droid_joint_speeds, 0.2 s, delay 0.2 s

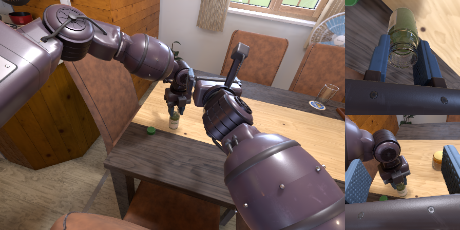R joints 112 21 -65 83 -156 27 -121, 720 297 367, 49 87 -9, 87 -49 0, 94. L joints -60 142 61 68 119 -64 91, 743 458 122, 0 0 -100, 99 -17 0, 33. Torso joints 126. Camera 414 0 587, 43 62 -66, 87 -49 10

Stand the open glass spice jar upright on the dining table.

[0.00, -0.01, -0.01, -0.02, 0.01, -0.01, 0.00, 0.00, -0.07, 0.05, -0.01, -0.06, 0.03, 0.05, -0.03, 1.00, 0.000]
